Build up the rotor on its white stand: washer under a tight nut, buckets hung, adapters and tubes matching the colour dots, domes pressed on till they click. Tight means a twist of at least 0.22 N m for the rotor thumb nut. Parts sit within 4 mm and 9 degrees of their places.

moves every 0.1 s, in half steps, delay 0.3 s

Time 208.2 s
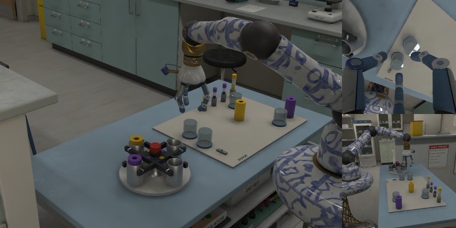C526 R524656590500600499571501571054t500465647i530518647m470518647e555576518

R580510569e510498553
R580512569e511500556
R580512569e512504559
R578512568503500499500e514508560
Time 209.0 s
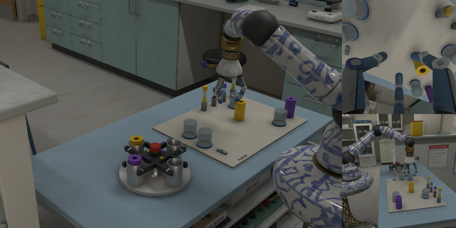C526 R559661620500600499571501571054t500465647i530518647m470518647e560577543

R524504520
R511502510
hold
hold
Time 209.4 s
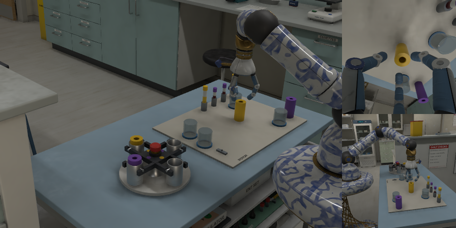C526 R571664629500600499571501571054t500465647i530518647m470518647e563579551

hold
hold
hold
R501508498
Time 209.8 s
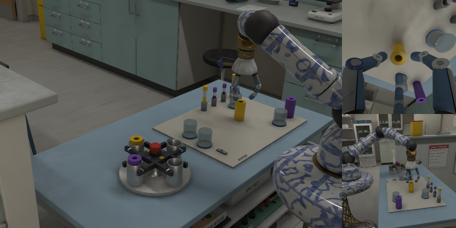C526 R572664630500600500571500571054t500465647i530518647m470518647e563579551

R501516498
R501522498
R500524500
R500518500
R500512500
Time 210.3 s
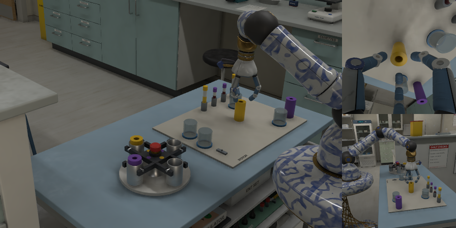C526 R572666630500600500571500571054t500465647i530518647m470518647e563580552

hold
R500502500
Rt500503500i498498500m502498500
Rt500509500i493496500m507496500
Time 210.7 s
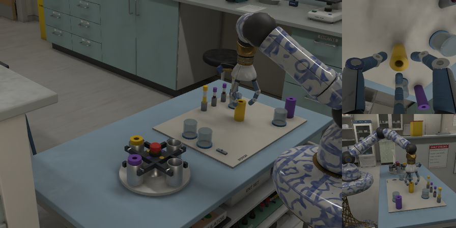C526 R571670630500600500571500571054t500465647i530518647m470518647e562581553

Rt500512500i490494500m510494500
Rt500504499i495497499m505497499
Rt500515494i481489491m519489491
Rt500527485i467481478m533481478
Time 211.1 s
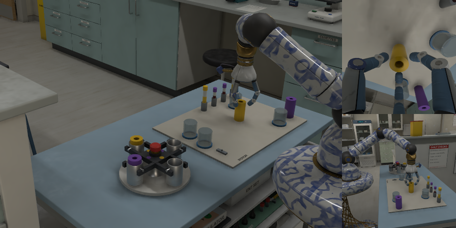C526 R571670630500600500571500571041t500473647i525514647m475514647e562581552

Rt500535479i459477468m540477468
hold
Rt500532481
hold
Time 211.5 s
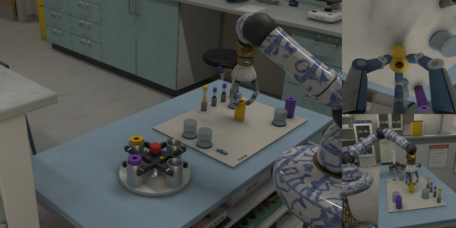C526 R571670630500600500571500571033t500476645i522512645m479512645e562581552

hold
R499486497
R495472491
R482464467
R466460442e492472438
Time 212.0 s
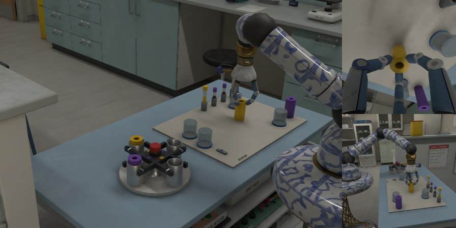C526 R571670630500600500571500571033t500477645i522512645m479512645e562580552

R455462423e488470422
R450466414e494468415
R447472411e497472412
R444476407e502478412
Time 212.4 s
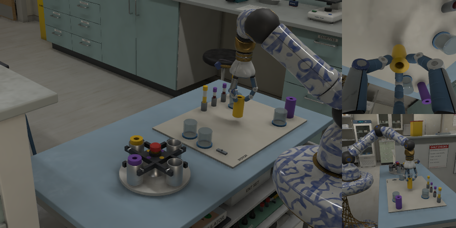C526 R566662621500600500571500571033t500477645i522511645m479512645e561574540

R445476405e505480414
R445478405i459480468e509484416
R444480407e513488422
R444482407e514492423
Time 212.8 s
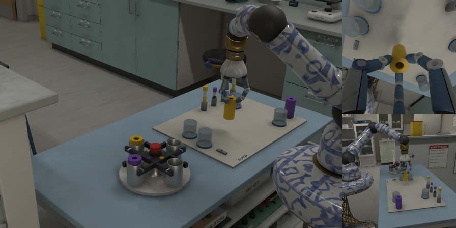C526 R554656601500600501571500571033t500477645i522511645m479512645e562568520

R444484407500500500500e515496425
R446486408e517498431
R444486407e517502435
R444486407e517504440
